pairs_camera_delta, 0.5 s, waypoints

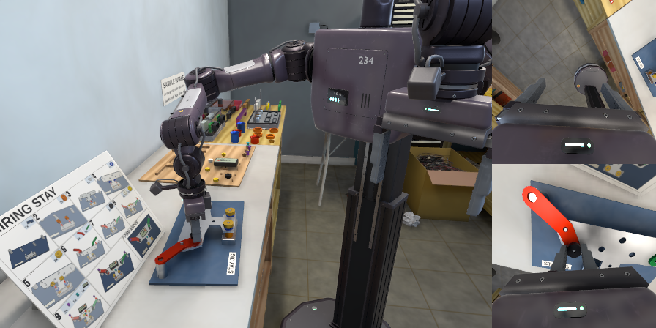R -134 186 860, 1 92 39, -26 -37 89, 27. L 230 30 419, 2 92 39, -67 -28 69, 110. Base. Camera 1441, -2 -92 -39

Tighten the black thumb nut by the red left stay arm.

R: position x=+0 y=+1 z=+0 rotation rx=-0.1 ry=+0.4 rz=-0.1 grip=+10 | L: position x=+0 y=+0 z=+0 rotation rx=+0.1 ry=+0.0 rz=+0.0 | base forward=+0 left=+0 turn_left=+0.0
